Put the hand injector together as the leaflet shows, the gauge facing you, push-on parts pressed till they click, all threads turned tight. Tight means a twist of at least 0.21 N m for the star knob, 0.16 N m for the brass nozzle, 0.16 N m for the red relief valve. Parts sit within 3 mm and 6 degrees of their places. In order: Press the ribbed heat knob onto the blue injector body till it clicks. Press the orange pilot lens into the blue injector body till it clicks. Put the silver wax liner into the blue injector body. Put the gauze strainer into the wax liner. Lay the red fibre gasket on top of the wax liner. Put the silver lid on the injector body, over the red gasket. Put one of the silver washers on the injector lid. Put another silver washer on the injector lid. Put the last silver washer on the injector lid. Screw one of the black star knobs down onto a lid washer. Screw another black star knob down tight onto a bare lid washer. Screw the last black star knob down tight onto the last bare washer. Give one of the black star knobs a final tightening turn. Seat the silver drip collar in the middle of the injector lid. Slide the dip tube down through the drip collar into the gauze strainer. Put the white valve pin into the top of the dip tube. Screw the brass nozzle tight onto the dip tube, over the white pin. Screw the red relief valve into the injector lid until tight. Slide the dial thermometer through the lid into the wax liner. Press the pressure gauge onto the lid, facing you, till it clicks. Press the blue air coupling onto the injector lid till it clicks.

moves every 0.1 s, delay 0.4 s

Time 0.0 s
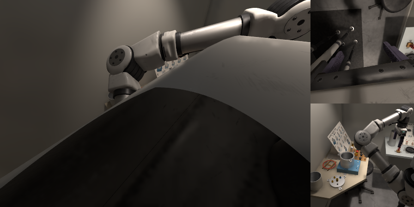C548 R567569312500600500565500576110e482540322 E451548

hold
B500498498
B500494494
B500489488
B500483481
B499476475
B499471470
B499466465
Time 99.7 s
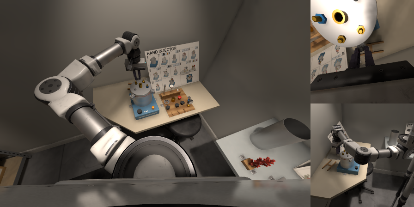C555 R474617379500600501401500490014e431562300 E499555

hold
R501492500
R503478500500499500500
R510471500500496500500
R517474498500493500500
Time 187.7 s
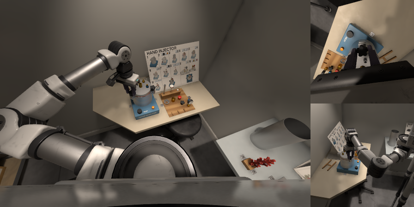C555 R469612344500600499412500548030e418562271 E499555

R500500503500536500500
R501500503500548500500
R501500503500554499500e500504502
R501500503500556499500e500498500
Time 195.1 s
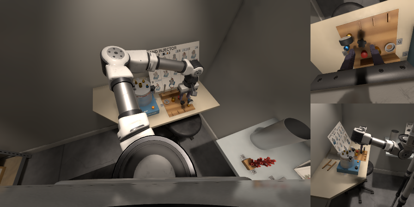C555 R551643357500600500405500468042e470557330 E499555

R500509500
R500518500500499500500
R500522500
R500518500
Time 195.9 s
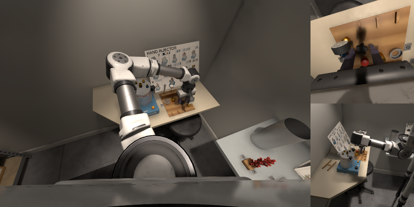C555 R551652357500600500406500467042e471561331 E499555

R500500500500500500460
R500500500500500500460
R500500500500500500460
hold
R500500499500500500466
hold
R500500500
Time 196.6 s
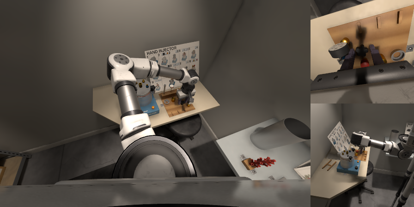C555 R551652357500600500406500467034e471562331 E499555

hold
hold
hold
R500483500
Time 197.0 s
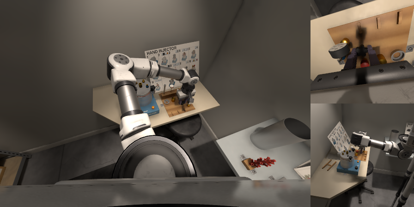C555 R551652357500600500406500467029e471562331 E499555

R499466500
R494453501500497500500
R489452503500494501500
R480453506500488501500
R472457508500483500500
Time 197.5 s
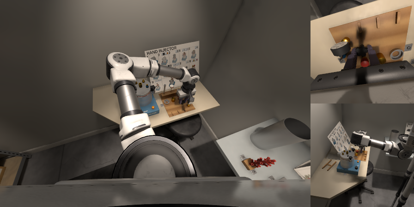C555 R551644357500600500406500467029e470558330 E499555

R462462510499477500500e471488480
R456467512499473500500e467497479
R452473514500470500500e467500478
R450476514500469501500e468504478
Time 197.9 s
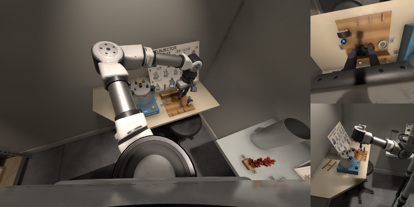C555 R542625360500600501413501450029e463547324 E499555

R449478514500468501500e471503478
R448480515500468500500
R448480515500468500500
R449479515500468500500e480501480
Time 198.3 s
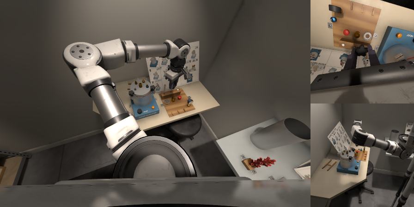C555 R522614365500600500442500419029e450547315 E499555

R449480514500468501500e482506483
R448483514499468501500e486501484
R449487515500468500500
R453492514500470500500
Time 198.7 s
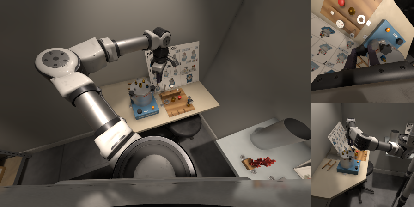C555 R504606370500600500478501403029e441546305 E499555

R461501511500476500500
R471508508500482501500
R482515505500489501500
R489518503500493500500
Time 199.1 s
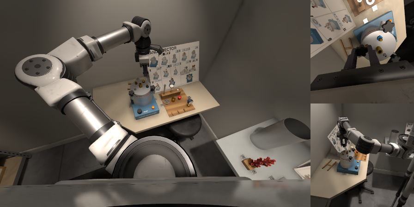C555 R484601375501600500522500402029e435545299 E499555

R495514502
hold
hold
hold
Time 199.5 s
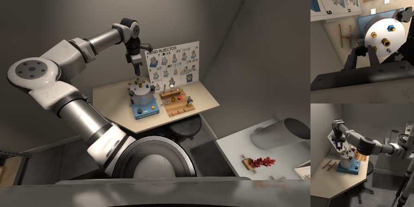C555 R475606377500600500540500408029e434547297 E499555

R500501499
R500503499
R500505499
R500506500
R500506500
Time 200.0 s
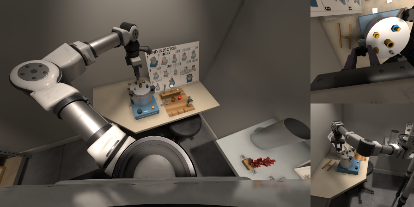C555 R474607378500600500540500409029e433548297 E499555

R500506500
R500506500
R500506500
R500504500
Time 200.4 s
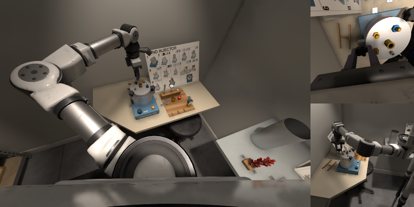C555 R474610377500600500540500409029e433549297 E499555

R500500500
hold
hold
hold
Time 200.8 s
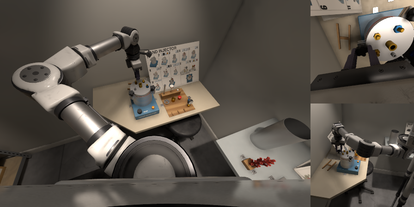C555 R474611378500600500540500408029e433549297 E499555

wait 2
R500501500500523500500
R500501500500546500500
R500501500500559500500
R500501500500560500500
R500501500500560500500
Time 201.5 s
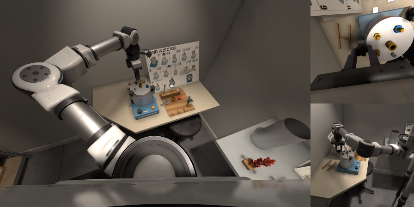C555 R474611377500600500539500408029e433550297 E499555

R500501500500559500500
R500501500500559500500
R500501500500560499500
R500501500500560499500
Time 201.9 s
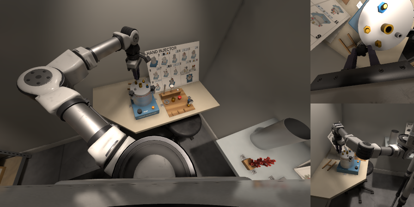C555 R474611377500600500461500408029e432554298 E499555

R500501500500560499500
R500501500500560499500
R500501500500560499500
R500501500500559499500
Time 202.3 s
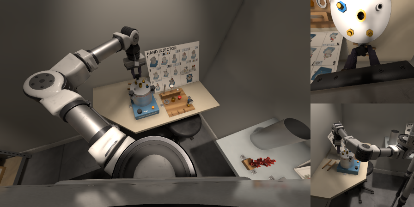C555 R474611378500600500406500467029e431557298 E499555

R500501500500559499500
R500501500500559500500
R499501500500560500500
R499501500499560500500e499511501
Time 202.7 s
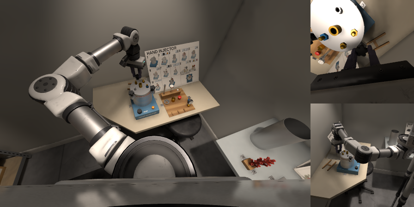C555 R474611378500600500412500548029e431560299 E499555

R499501500499559500500
R499501500500559500500
R499501500500559500500
R499501500500560500500
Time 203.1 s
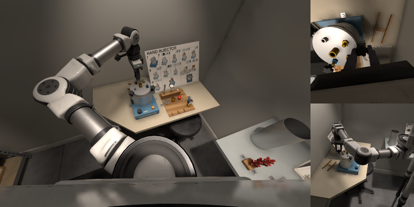C555 R474612378500600500486500599029e431563300 E499555

R499501500500560500500
R499501500500559500500
R498501500500559500500
R498501500500559500500
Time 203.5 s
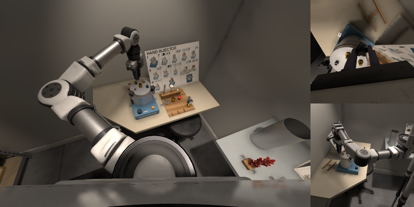C555 R475612378501600500563499577029e430566300 E499555

R498501500500556501500
R499501500500537501500
hold
hold
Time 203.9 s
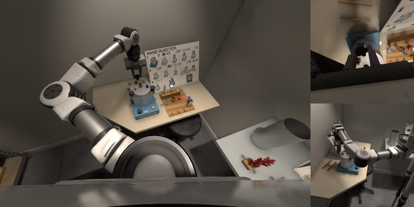C555 R475612378501600500599499516029e430567300 E499555

R499501501500500500500
hold
hold
R500500500
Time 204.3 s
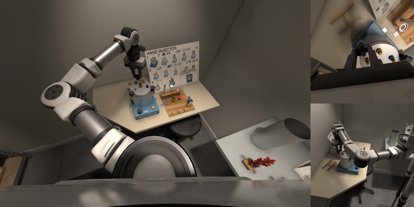C555 R475612377501600500596499473029e430568300 E499555

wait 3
R500500500500500500510
R500500500500500500507
hold
hold
R500500500500491500500
R499500501500471500500
R499500501500452500500
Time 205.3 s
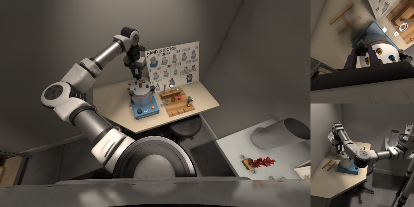C555 R475612377501600500596499473039e430568300 E499555

R499500500500444500500
R500500500500442500500
R500500500500442500500
R501500500500442500500
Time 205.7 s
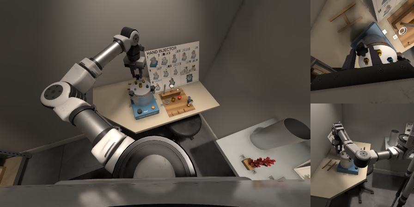C555 R474612378501600500600499498036e430567300 E499555

R500500500500442500500
R500500500500442500500e500499500
R500500500500442500500
R500500500500443500500
